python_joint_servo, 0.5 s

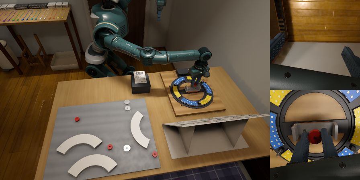R joints 89 37 -81 43 -104 94 73, 618 -412 96, 4 -12 -99, -93 -38 1, 23. L joints 125 40 -96 106 -60 99 -113, 389 151 265, 0 0 -100, 0 100 0, 110. Torso joints 262. Base. Camera 277 -1088 792, -3 65 -76, 100 6 1
right.servo_j([1.557, 0.642, -1.411, 0.756, -1.814, 1.636, 1.280])
right.gripper.move(0.023)
left.servo_j([2.187, 0.703, -1.682, 1.849, -1.041, 1.720, -1.980])
left.gripper.move(0.110)
torso.move(0.262)
base.move(0.000, 0.000, 0.000)

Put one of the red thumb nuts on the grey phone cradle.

right.servo_j([1.542, 0.637, -1.416, 0.752, -1.821, 1.612, 1.283])
right.gripper.move(0.000)
